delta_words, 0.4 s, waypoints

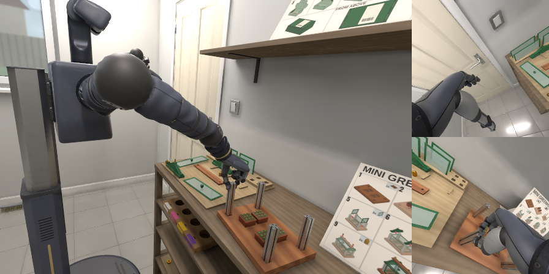R 120 346 653, 2 100 1, 91 -3 41, 5, tips 15 32 123, 16 59 125, 7 45 63, -10 43 56, -22 42 51. L -297 96 1269, 0 100 0, -79 0 -61, 96, tips 15 12 123, 21 -106 124, 4 -106 125, -13 -107 122, -28 -104 102. Base. Camera 484, 2 26 96, 100 -8 0

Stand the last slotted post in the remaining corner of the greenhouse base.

R down 9 tipaway 0 close 5t506536482i507466481m500500500r500500500l500500500 L right 0 B500500500
